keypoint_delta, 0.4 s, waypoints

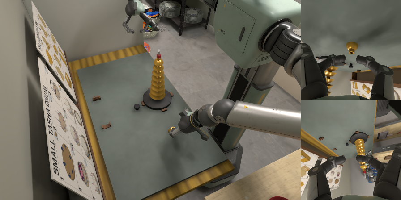R -65 523 928, 9 85 -52, 99 -1 15, 24, tips 0 -22 129, 23 102 129, 0 20 130, -23 102 129. L 113 740 512, -38 85 38, -66 4 -75, 24, tips 0 22 129, 23 -100 131, 0 -20 131, -23 -100 131. Base. Camera 1680, 0 74 67, 100 0 0

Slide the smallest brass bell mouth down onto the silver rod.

R500500500495500500504500501t500500500i500500500m500501501r500500500 L490523509497500496502499503t500501500i500498499m500500500r500498498 B500499500
